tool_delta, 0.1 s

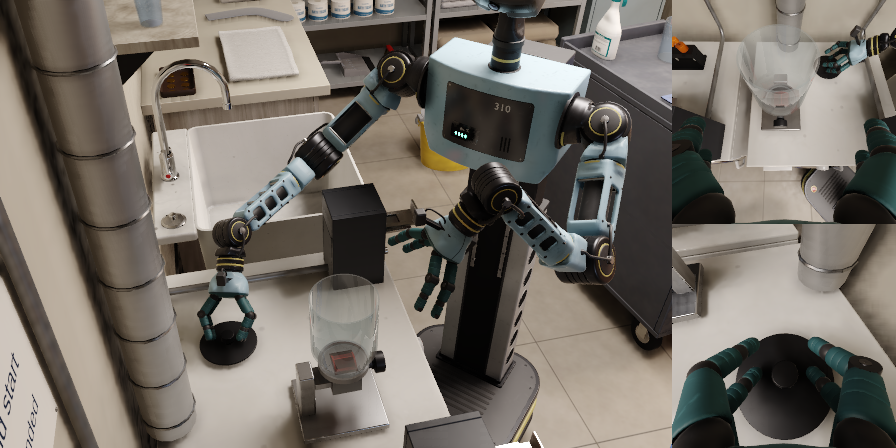R -246 1085 992, -3 67 -74, -100 0 5, 49, tips 19 -33 131, 19 33 131, -19 33 131, -19 -33 131. L 124 816 876, -60 79 -12, -20 -1 98, 112, tips 18 85 119, 19 -83 120, -19 -85 119, -19 85 119. Base. Camera 1131, -1 62 78, 100 1 0

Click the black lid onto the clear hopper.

R500500500500500500499t500500500i500500500m500500500r500499500 L478497494500498500500i500499499m500501500r500500500 B500500500
